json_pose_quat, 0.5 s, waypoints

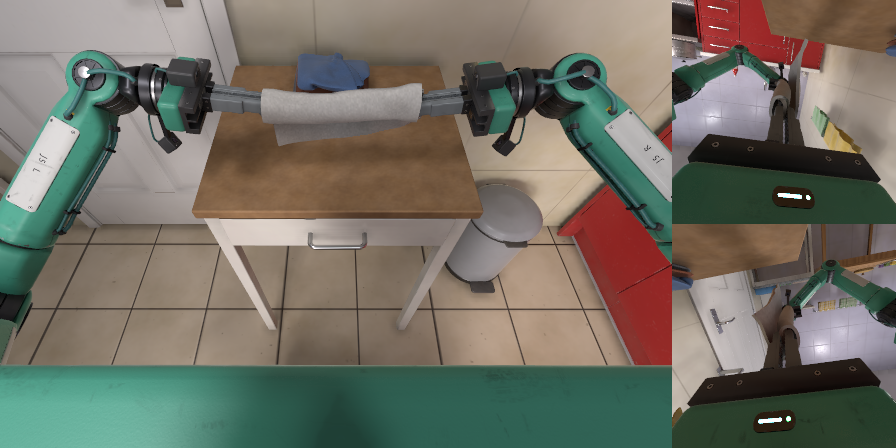R 551 -124 975, 1 99 -15, -100 1 -2, 5. L 549 119 982, 0 -99 -14, 100 0 4, 4. Base. Head 0 56. Camera 126 0 1288, 56 0 -83, 0 -100 0
{"right": {"position": [0.551, -0.124, 0.975], "rotation": [0.468, -0.538, 0.533, 0.455], "gripper": 0.005}, "left": {"position": [0.549, 0.119, 0.982], "rotation": [0.473, 0.543, 0.525, -0.454], "gripper": 0.004}, "base": [0.000, 0.000, 0.000], "head": [0.001, 0.977]}

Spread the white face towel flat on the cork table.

{"right": {"position": [0.544, -0.123, 0.966], "rotation": [0.514, -0.577, 0.496, 0.396]}, "left": {"position": [0.542, 0.118, 0.973], "rotation": [0.551, 0.603, 0.465, -0.342], "gripper": 0.001}, "head": [0.001, 0.976]}
